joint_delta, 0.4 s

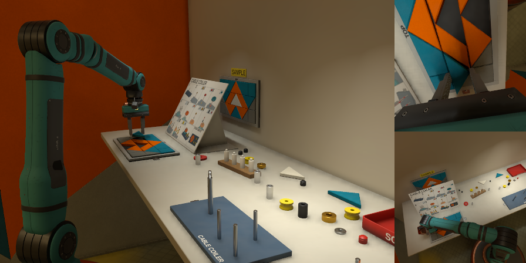R joints -31 4 107 0 68 -40, 589 319 45, 0 0 -100, -94 33 0, 43. Camera -246 -1051 389, 64 74 -22, 75 -66 -3

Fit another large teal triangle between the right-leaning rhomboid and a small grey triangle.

R502502503500495503496
